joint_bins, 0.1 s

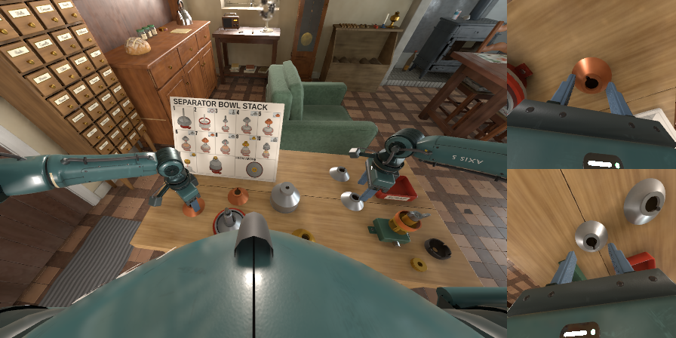R joints 89 67 -113 100 -95 67 -38, 425 -375 82, 0 -1 -100, 95 -31 0, 59. L joints 74 50 -103 107 71 -69 17, 401 222 36, -1 1 -100, 70 72 0, 58. Torso joints 447. Base. Head 0 50. Camera 106 0 571, 64 0 -77, 0 -100 0

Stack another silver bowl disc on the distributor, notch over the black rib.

128 128 128 128 128 128 128 137 128 128 128 128 128 128 128 64 128 128 128 128 128 128
